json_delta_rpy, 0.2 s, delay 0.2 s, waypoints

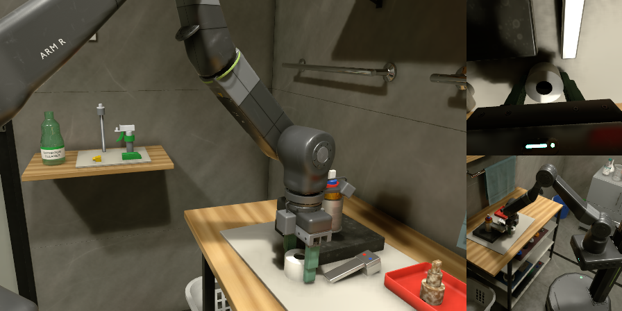R 556 -313 25, 0 0 -100, -61 -79 -1, 55. Camera -60 -506 410, 85 46 -26, 48 -88 1

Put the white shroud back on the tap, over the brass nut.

{"arm": {"position": {"x": 0.0, "y": 0.0, "z": 20.0}, "rotation": {"roll": 0.0, "pitch": 0.3, "yaw": 0.0}, "grip": 0.41}}
